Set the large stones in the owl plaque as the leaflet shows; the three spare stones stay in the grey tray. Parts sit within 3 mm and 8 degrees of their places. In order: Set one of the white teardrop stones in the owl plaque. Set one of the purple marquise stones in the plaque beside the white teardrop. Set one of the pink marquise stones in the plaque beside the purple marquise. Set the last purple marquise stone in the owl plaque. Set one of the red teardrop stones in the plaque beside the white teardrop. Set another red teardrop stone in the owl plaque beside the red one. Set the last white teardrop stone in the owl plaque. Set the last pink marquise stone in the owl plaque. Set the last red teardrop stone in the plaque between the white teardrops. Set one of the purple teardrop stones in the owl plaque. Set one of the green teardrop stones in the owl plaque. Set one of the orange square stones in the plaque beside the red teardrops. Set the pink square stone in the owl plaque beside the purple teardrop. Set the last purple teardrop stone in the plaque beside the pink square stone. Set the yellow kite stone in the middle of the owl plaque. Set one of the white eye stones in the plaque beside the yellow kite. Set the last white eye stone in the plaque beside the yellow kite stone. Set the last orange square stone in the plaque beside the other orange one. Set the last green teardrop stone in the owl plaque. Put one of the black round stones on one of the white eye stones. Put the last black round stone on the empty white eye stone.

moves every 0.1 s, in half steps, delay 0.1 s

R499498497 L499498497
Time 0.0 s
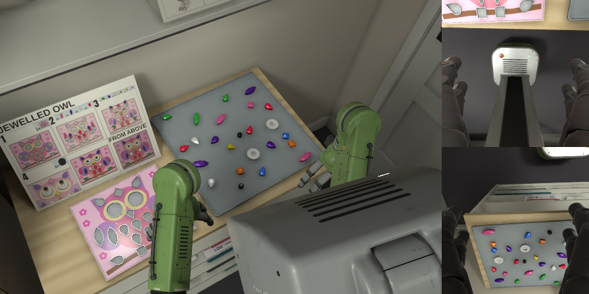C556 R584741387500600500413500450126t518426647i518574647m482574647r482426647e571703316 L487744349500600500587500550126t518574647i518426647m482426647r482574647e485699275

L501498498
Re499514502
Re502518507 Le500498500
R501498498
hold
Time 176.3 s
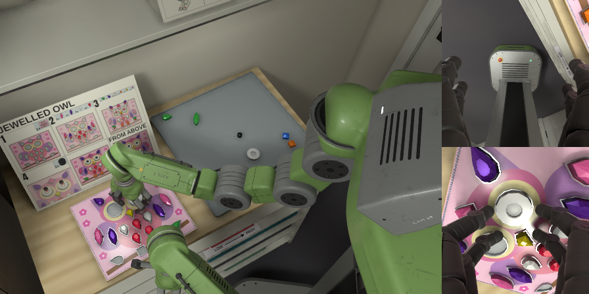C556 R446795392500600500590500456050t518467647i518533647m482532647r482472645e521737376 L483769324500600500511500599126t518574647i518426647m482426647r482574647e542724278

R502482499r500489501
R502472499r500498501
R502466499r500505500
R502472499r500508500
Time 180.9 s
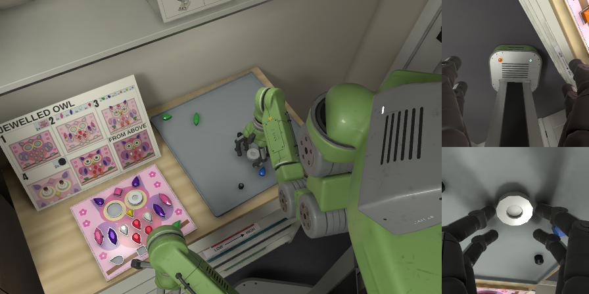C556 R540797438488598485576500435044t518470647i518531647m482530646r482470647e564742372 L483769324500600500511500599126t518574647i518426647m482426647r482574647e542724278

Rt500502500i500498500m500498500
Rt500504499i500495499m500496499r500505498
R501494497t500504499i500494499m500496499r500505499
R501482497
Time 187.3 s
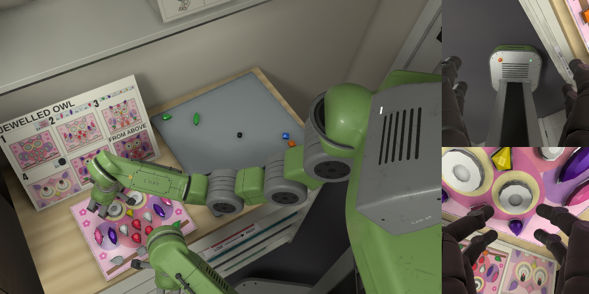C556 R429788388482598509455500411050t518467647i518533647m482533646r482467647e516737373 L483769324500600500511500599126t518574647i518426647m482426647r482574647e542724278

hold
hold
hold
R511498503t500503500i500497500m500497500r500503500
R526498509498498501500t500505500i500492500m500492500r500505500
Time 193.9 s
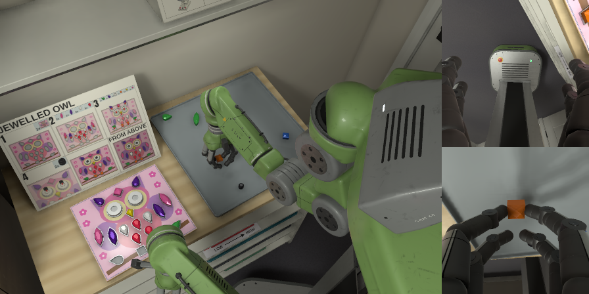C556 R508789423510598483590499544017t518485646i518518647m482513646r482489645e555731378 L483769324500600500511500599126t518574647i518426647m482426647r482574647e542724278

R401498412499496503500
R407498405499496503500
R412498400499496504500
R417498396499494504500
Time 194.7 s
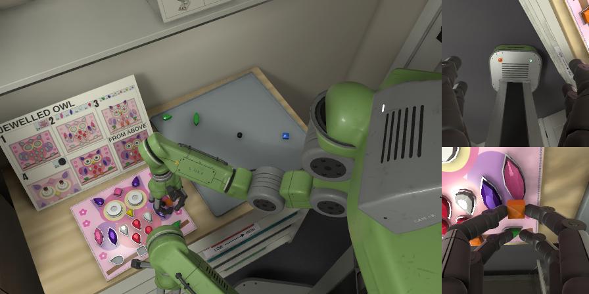C556 R473789380511598484586499551017t518485646i518518646m482513646r482489645e541735372 L483769324500600500511500599126t518574647i518426647m482426647r482574647e542724278

R442498382499494503500
R450498388498496501500
R461498401498496501500
R472500425
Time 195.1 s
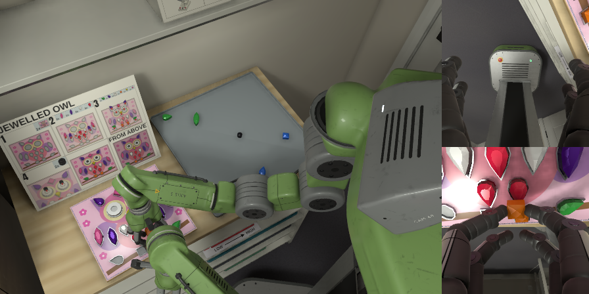C556 R462789357512598484584499554017t518485646i518518646m482513646r482489645e531734367 L483769324500600500511500599126t518574647i518426647m482426647r482574647e542724278

R483504451499498503500
R492508473
R497508490
R499506498
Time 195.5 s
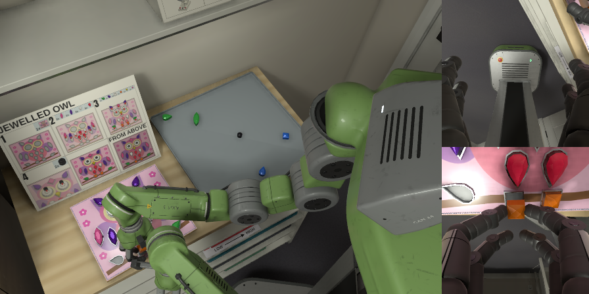C556 R459791350511598484584499555017t518485646i518518646m482513646r482489645e529735365 L483769324500600500511500599126t518574647i518426647m482426647r482574647e542724278

hold
hold
hold
R502500499
hold
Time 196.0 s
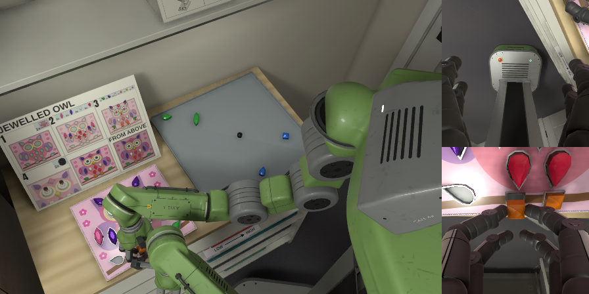C556 R459791350511598484584500555017t518485646i518518646m482513646r482489645e529735365 L483769324500600500511500599126t518574647i518426647m482426647r482574647e542724278

R502504499
R500514500
R500518500
R500516500
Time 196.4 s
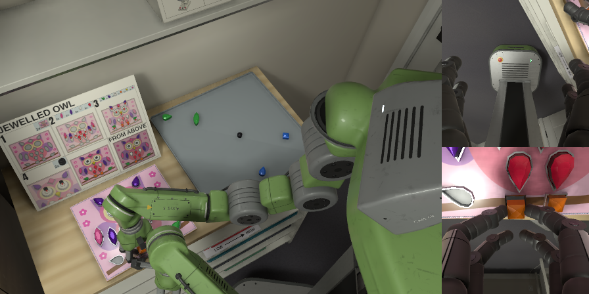C556 R459794350511598484584500555017t518485646i518518646m482513646r482489645e529736365 L483769324500600500511500599126t518574647i518426647m482426647r482574647e542724278

R502508499
R502502499
hold
hold
Rt500501500i500497499
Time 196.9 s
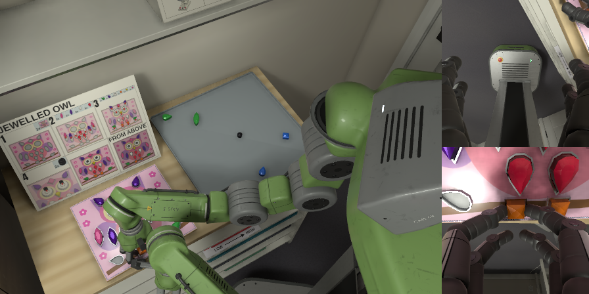C556 R459795350511598484584500555017t518485646i518518646m482513646r482489645e529736365 L483769324500600500511500599126t518574647i518426647m482426647r482574647e542724278

Rt500501500i500500501
Rt500499500i500501500m500501500r500499500
Rt500498500i500502500m500502500r500498500
Ri500502499m500503500r500497500
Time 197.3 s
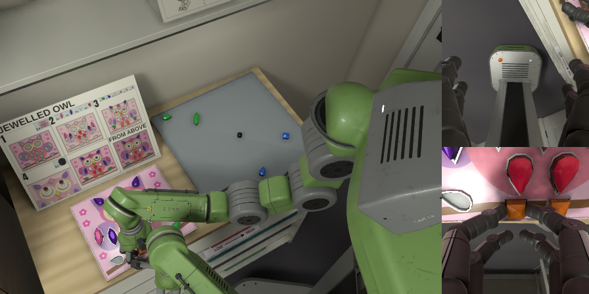C556 R459795350511598484584500555019t518483647i518519647m482513646r482489645e529736365 L483769324500600500511500599126t518574647i518426647m482426647r482574647e542724278

Rt500497500i500503500m500504500r500496500
Rt500496500i500505500m500507501r500493501
Ri500503500r500493501
Ri500501500r500494501
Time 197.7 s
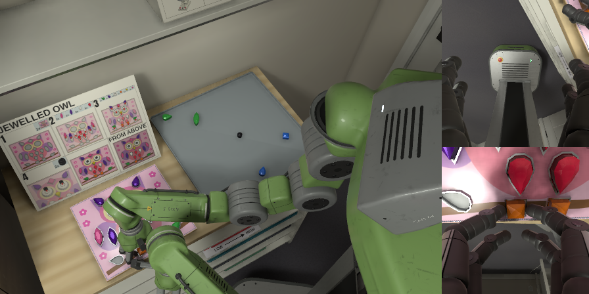C556 R459795350511598484584500555027t518480647i518523646m482518646r482484645e529736365 L483769324500600500511500599126t518574647i518426647m482426647r482574647e542724278

Ri500499500m500503500r500496501
R502492499
R502480499
R503470501
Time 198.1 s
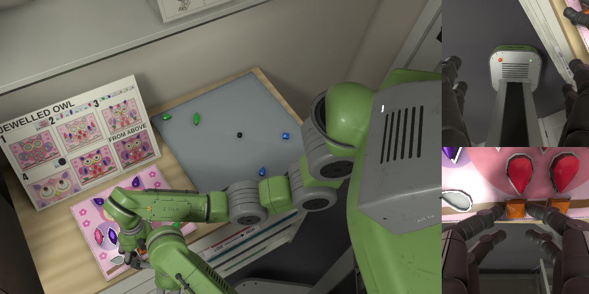C556 R459794350511598484584500555028t518478647i518523646m482522646r482479646e529736365 L483769324500600500511500599126t518574647i518426647m482426647r482574647e542724278

R503466501500498500500
R502474499
R501486497
R502494499500500500500
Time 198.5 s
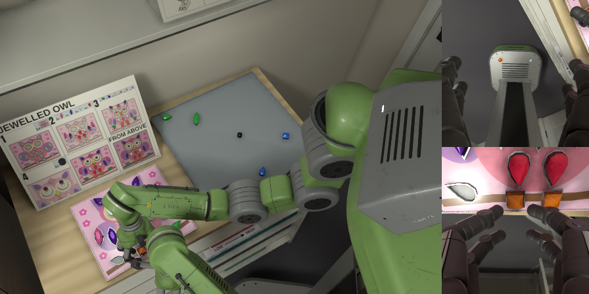C556 R459788350511598484583500555028t518478647i518522646m482522646r482479646e529734365 L483769324500600500511500599126t518574647i518426647m482426647r482574647e542724278

hold
hold
hold
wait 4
R502500508500506500500t500494500i500505500m500505500r500494500
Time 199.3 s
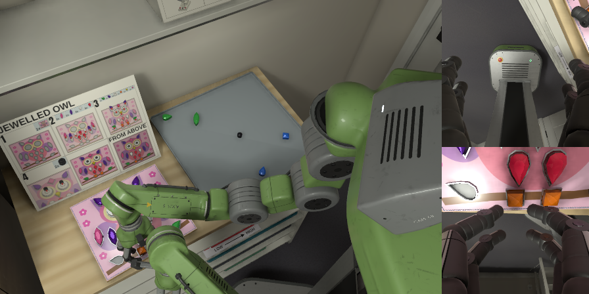C556 R459788351511598484583500555028t518478647i518522646m482522646r482479646e529734365 L483769324500600500511500599126t518574647i518426647m482426647r482574647e542724278

R506500519500516500500t500492500i500507500m500507500r500492500
R513500536498530501500m500507500
R519500553497544499500
R522500569497558499500
